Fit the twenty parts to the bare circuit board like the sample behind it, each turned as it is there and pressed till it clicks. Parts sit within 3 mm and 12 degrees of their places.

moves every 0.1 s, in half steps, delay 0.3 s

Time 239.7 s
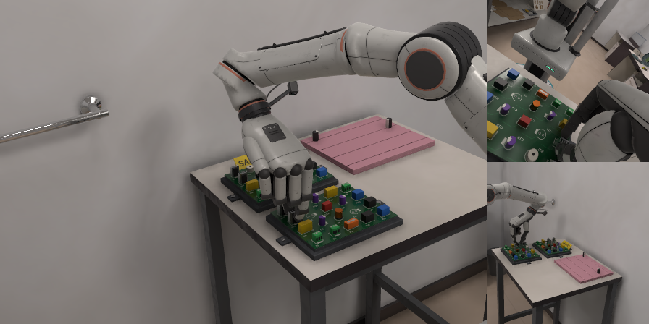C527 R511657498503600497546496411001t521551676i523584678m510564589r485561580l469560572e566575461

R510464504500494500500i500499500
R535462516500478500500t500499500m500500502r500499501l500499501
R562474531500460500500t499498501m500499507r501497504l500497504
R582488548500444500500i499500500m499499506r501497509l501496506
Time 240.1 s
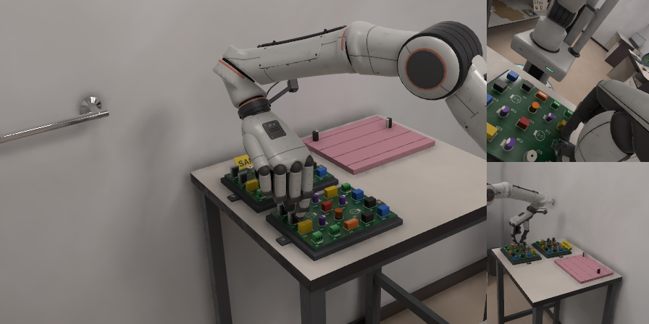C527 R511654498503600497547496412003t522550675i523585678m510564589r485561580l469560572e567575461

R595496558500434498500m499499510r501500507l500499506
R597500563500428496500m499500506r500499505l501500504
R593500566500426496500m500501505r499500503l501500502
R589500570502426496500m500500503r499500503l501500502
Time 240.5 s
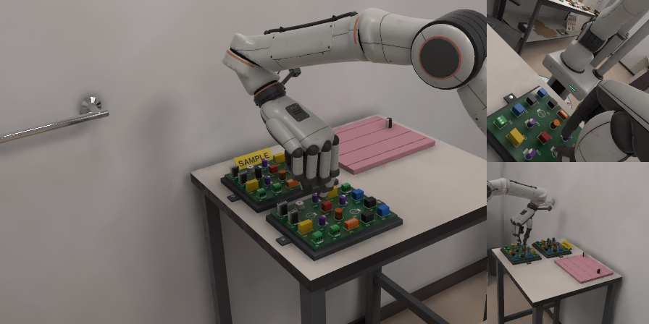C527 R525650506502600498573497432004t521548676i523585678m509563595r486558586l469556577e571570459

R586500572502428498500m500500503r500500503l501500502
R580498576502428498500m500500503r500500503l500500502
R576498578504428496500m500500503l500500502
R570498581504428498500r500499502l500500502
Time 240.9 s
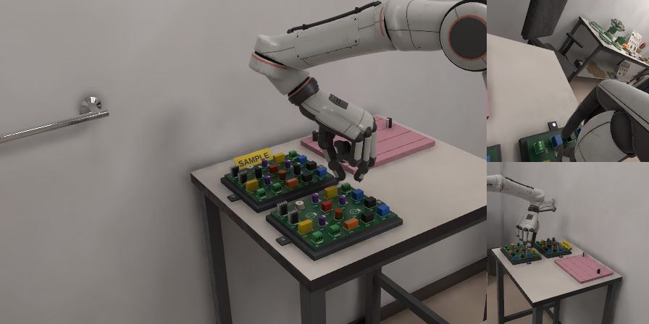C527 R544650520503600499598497479004t521548676i522585678m509562602r486558590l469556581e580562454

R564498583504428498500
R560498587504426498500l501499501
R556498587504426500500l501499501
R550498592504428500500
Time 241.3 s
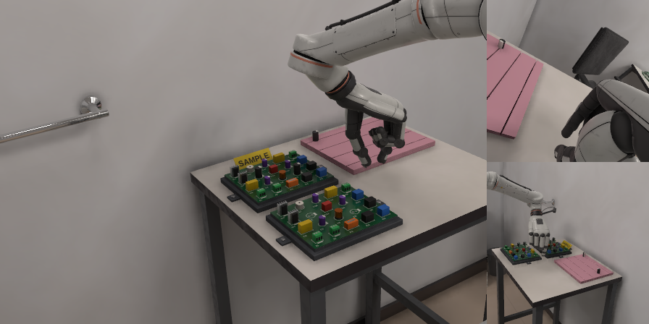C527 R560650538503600501595497532004t521548676i522585678m509562605r486557593l469556583e591555448

R547498594504428500500
R541500598504428502500
R537498596504430502500
R528496583506440502500
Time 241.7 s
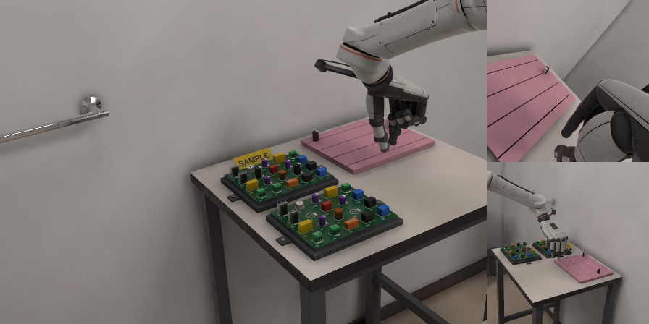C527 R571650557503600502564497577004t521548676i522585678m509562605r486557594l470555584e601552443

R521496569506452504500
R517496563506458504500
R515498561506462502500
R513498559504464502500
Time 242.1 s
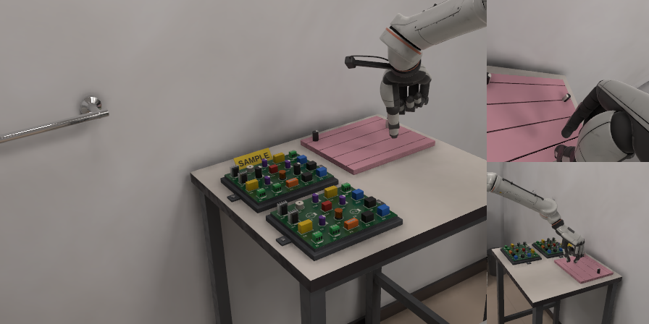C527 R578650576501600502521497598004t521548676i522585678m509562605r486557594l470555584e606552448

R513498557504464502500
R511498558504464502500
R509496560502464502500
R507498566502460504500
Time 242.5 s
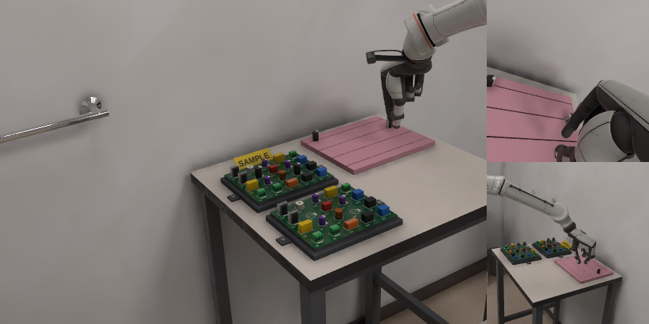C527 R581650590500600503492497600004t521548676i522585678m509562605r486557594l470555584e608555456

R507498566502460504500
R505498558504466504500
R502498542504476504500
R501498522502486502500
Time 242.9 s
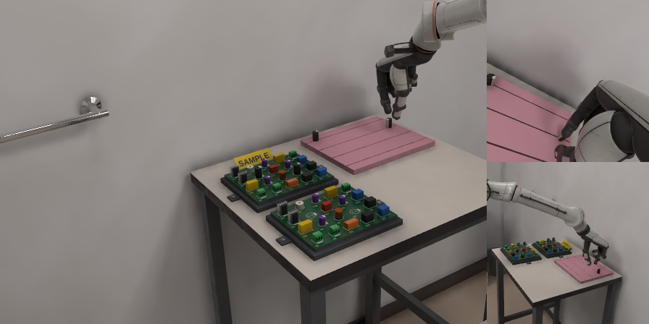C527 R583650603499600503464496593004t521548676i522585678m509562605r486557594l470555584e610562469

hold
hold
hold
R500512498t500498500i500502500
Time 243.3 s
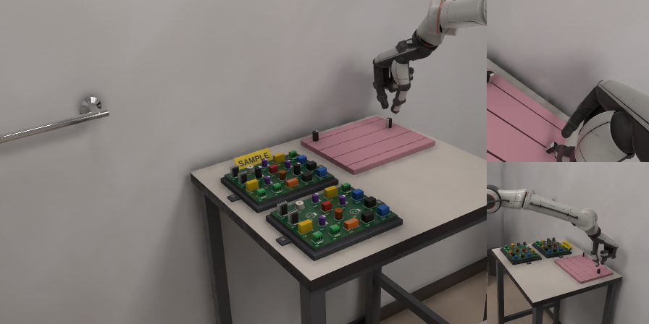C527 R584650611498600504450496586004t521548676i522585678m509562605r486557594l470555584e612570480

R500526496500502500500
R500534496
R500530498
R500524498
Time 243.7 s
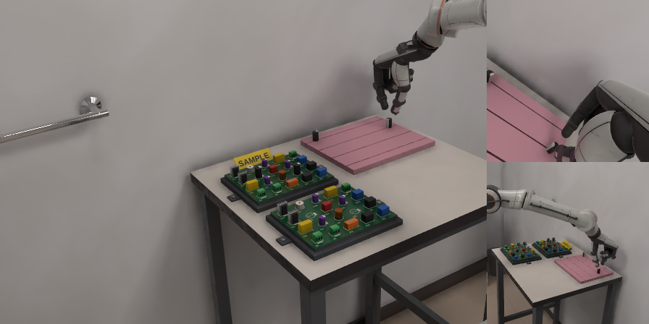C527 R584652611497600504450495586005t521547676i522585678m509562605r486557594l470555584e612571480

R500516498
R500506498
hold
hold
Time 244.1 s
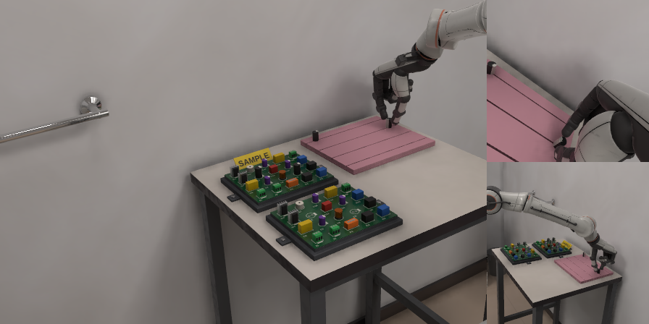C527 R583658610498600504451495587007t521546676i522586678m509562605r486557594l470555584e612571481

Rt501502500i500498500
Rt500504500i500496500
hold
Rt500503500i500496500
Rt500501499i500498499
Rt501505498i501494498m500499497r500501497l500501498
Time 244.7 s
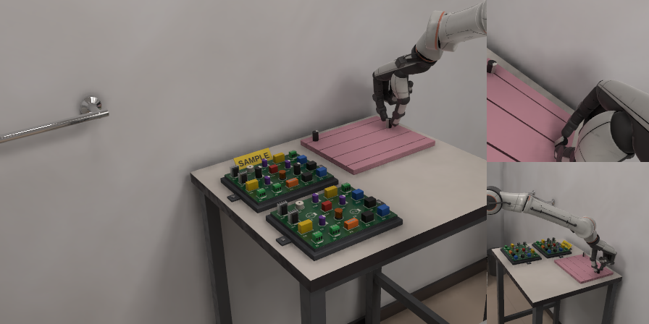C527 R583659610497600504451495587004t521548676i522585678m509562605r486557594l470555584e612572481

Rt501509497i501490496m500499495r500500496l501500496
Rt501510497r500500496l501501496
Ri501491497m500500495r500500496l501501496
Ri501492498m500500495r500500496l501501496
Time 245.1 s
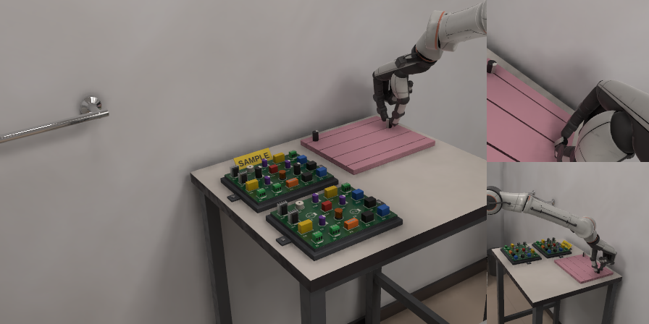C527 R583659610497600504451495587002t521549676i522583678m509562605r486557593l470556584e612572481

Rr500500496
Rm500500496r500501496l500501497
Rt501509498m500500496r500501496l500501497
hold
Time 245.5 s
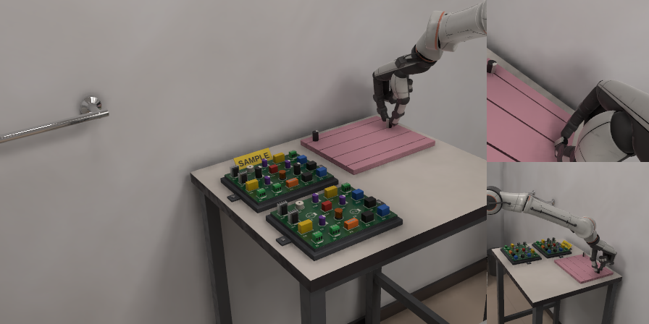C527 R583659610497600504451495587001t521550676i523582677m509562598r486557588l470557579e612572481

Rm500500496r499501496l500501497
hold
Rm500501497r499502498
hold
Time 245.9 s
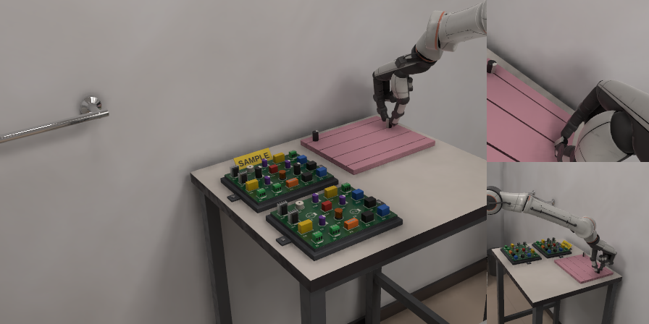C527 R583659610497600504451495587001t521550676i522582678m509562594r486558583l470558575e612572481

Rm500502498r500502499l500501499
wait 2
R500482498
R498464494500502500500
R495446484502510500500
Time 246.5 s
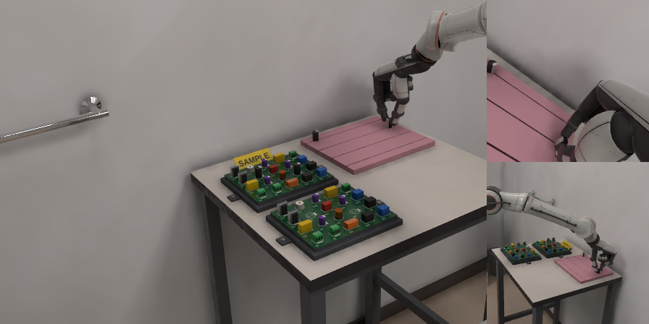C527 R583659610497600504451495587002t521550676i522582678m510564589r486560580l469560572e612572481

R491444472500520500500
R486460463500530500500
R484484455500536498500
R482496451498538498500
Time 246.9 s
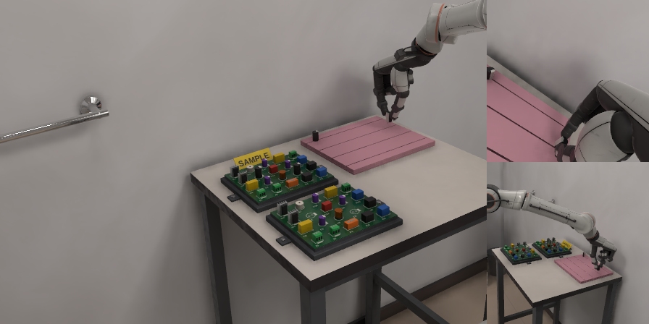C527 R583653609497600505453495588002t521550676i522582678m510565589r486560580l469560572e611569478

R482496453498538500500
R482498453500538498500
R482500451500538498500
R482500451500538498500
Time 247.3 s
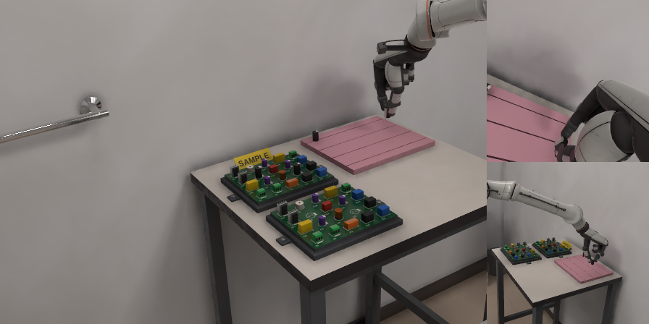C527 R580647600498600505477495597002t521550676i522582678m510565589r486560580l469560572e608561466

R482500449498542498500
R479500443498548498500
R477498437498552496500
R472498427498560496500
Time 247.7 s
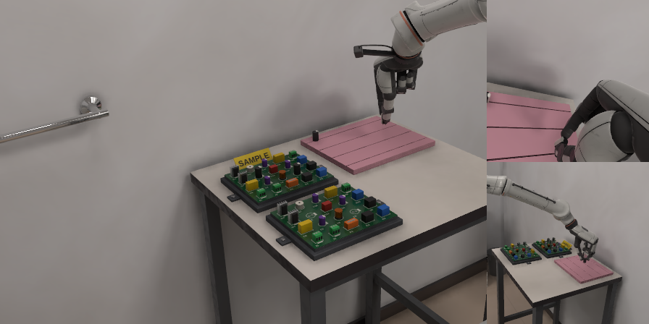C527 R576647591499600506506494600002t521550676i522582678m510565589r486560580l469560572e606556457

R468500417498568498500
R468500413498572498500
R468500409496574498500
R468502411496574498500
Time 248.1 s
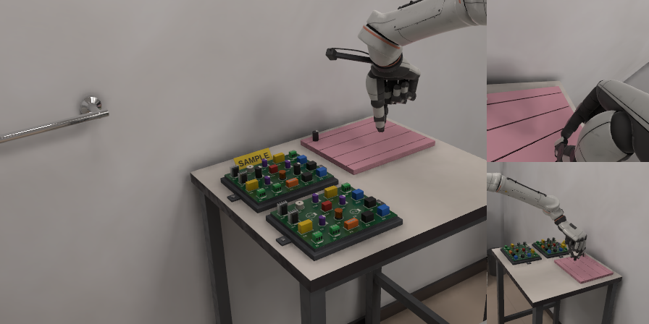C527 R570647577501600505544495589002t521550676i522582678m510565589r486560580l469560572e601554451

R468502411494576498500
R466502412494574498500
R466502410494574498500
R468502409494574500500
